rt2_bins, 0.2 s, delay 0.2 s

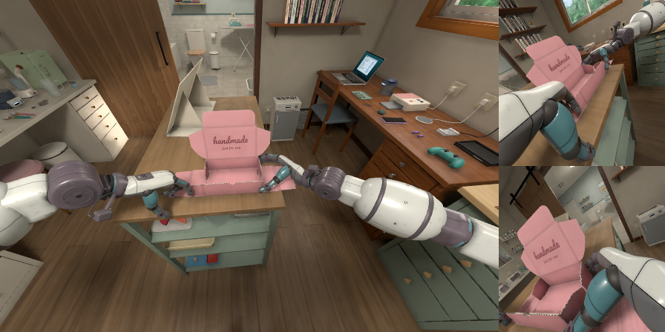R 646 -95 29, 4 91 -42, 100 -3 1, 119, tips 24 -17 149, 30 132 148, 7 132 155. L 542 200 39, -1 -21 -98, -69 71 -14, 51, tips 21 -9 153, 21 -107 155, 9 -54 93. Base. Head -6 46. Camera 219 -9 524, 69 -7 -72, -10 -99 0

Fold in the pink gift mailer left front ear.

0 128 128 128 128 128 128 12 128 128 128 128 128 128 128 128 128 140 122 128 128 128 128 147 128 128 128 128 128 128 128 128 128 128 128 128 128 128
